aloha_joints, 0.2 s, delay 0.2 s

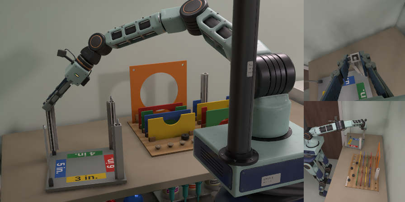R joints 1 70 59 70 -29 32 -42, 605 491 219, 11 69 -71, 99 -16 -1, 29. Torso joints 438. Base. Camera -791 581 696, 89 -30 -33, -33 -94 -2
[0.010, 1.224, 1.037, 1.224, -0.506, 0.557, -0.737, 0.21, 0.438, 0.000, 0.000, 0.000]

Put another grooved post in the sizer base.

[0.007, 1.240, 1.032, 1.220, -0.508, 0.548, -0.745, 0.00, 0.438, 0.000, 0.000, 0.000]
